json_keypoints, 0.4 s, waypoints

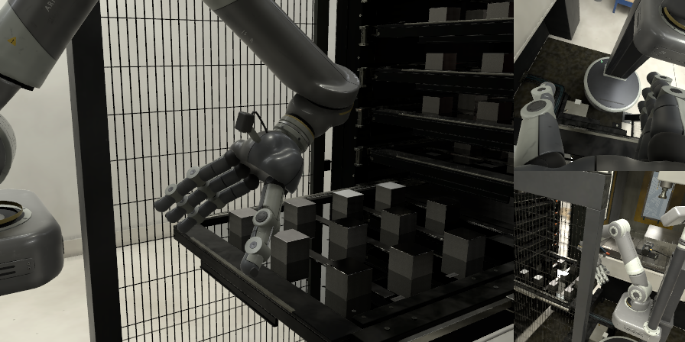R 342 -194 879, -74 -3 -67, -15 98 13, 152, tips 0 -92 176, 30 90 178, 0 90 178, -30 90 178. Camera 34 -816 1131, 51 83 -23, 85 -52 0
{"arm": {"points": [430.4, -191.0, 959.2, 354.9, -278.7, 867.5, 328.3, -110.0, 889.7], "thumb": [0.0, -92.5, 176.0], "index": [30.3, 90.2, 178.2], "middle": [0.0, 90.2, 178.2], "ring": [-30.3, 90.2, 178.2]}}

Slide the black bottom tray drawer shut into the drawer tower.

{"arm": {"points": [386.1, -218.1, 916.9, 290.2, -253.0, 810.1, 329.8, -93.3, 861.2], "thumb": [0.0, -92.3, 176.1], "index": [30.3, 90.1, 178.2], "middle": [0.0, 90.1, 178.2], "ring": [-30.3, 90.1, 178.2]}}
